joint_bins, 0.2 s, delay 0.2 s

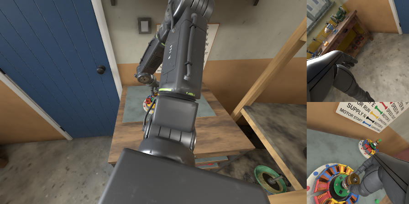R joints 2 135 -56 119 82 -54 139, 199 -612 977, 0 0 -100, -52 -85 1, 14, tips 13 20 105, 13 56 106, 6 38 53, -8 36 47, -19 35 43. L joints -29 128 25 121 78 -44 66, 504 262 1066, 0 0 -100, -100 0 0, 81, tips 13 10 103, 18 -89 104, 3 -90 105, -11 -90 102, -24 -88 86. Torso joints 730. Base. Head -75 43. Camera 74 -81 1405, 19 -71 -68, -97 -26 0

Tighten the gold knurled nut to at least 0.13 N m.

96 130 136 97 189 119 142 1 128 128 128 128 128 128 128 128 128 128 128 128 128 128 128 128 128 128 128 127 128 129 255 128 128 128 128 128 128 128 128 128 128 128 128 128 128 128 129 128 128 128 128 128
